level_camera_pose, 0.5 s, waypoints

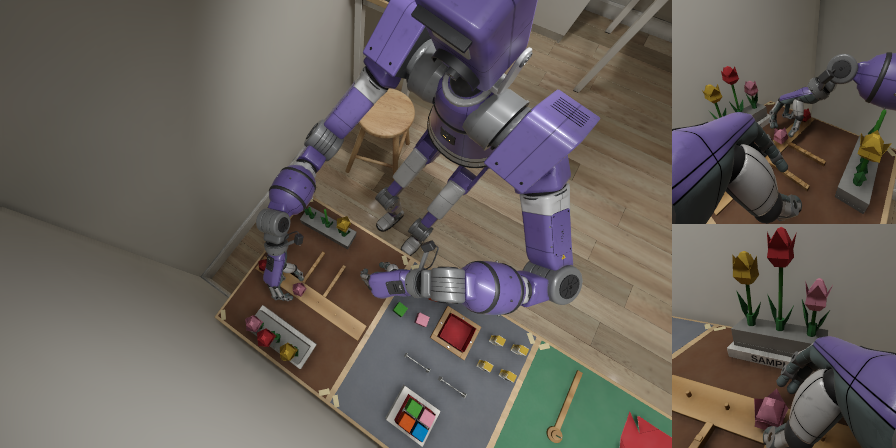R -162 949 122, 43 86 -29, -56 0 -83, 48, tips 15 16 124, 24 79 125, 6 79 126, -10 40 66. L 70 832 153, -18 87 47, 93 0 36, 18, tips 15 -24 125, 15 -70 126, 7 -44 75, -10 -41 66. Base. Camera 998, -4 95 32, 100 4 0
R460737281543586471444500417048t500500500i500500500m500500500r500500500 L518708288482587547593500536018t500500500i500500500m500500500r500500500 B500500500

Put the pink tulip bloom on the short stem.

R462742279543586472444501417032t500507500i500490500m500490500 B501500500
